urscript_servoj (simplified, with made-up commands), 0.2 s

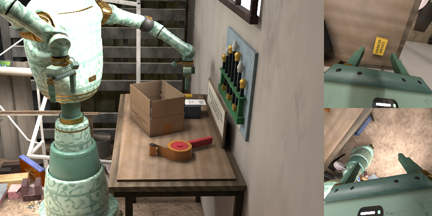R joints -3 126 -14 135 121 -60 52, 288 -383 1139, 2 0 -100, 1 -100 0, 110. L joints 54 67 -83 56 114 -69 29, 392 598 898, 1 -1 -100, -40 91 -2, 74. Torso joints 463. Base. Camera 1272 -1526 1693, -41 83 -38, 89 45 2
right: servoj([-0.0509, 2.2032, -0.2456, 2.3482, 2.1199, -1.0425, 0.9096])
right: rq_move(0)
left: servoj([0.9492, 1.1652, -1.4404, 0.9736, 1.9864, -1.2005, 0.5081])
left: rq_move(83)
set_torso([0.463])
set_base([0.000, 0.000, 0.0000])

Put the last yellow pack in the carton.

right: servoj([-0.0503, 2.2034, -0.2466, 2.3487, 2.1192, -1.0423, 0.9096])
left: servoj([0.9320, 1.1423, -1.4294, 0.8999, 2.0063, -1.1938, 0.4735])
set_base([0.000, 0.000, -0.0001])
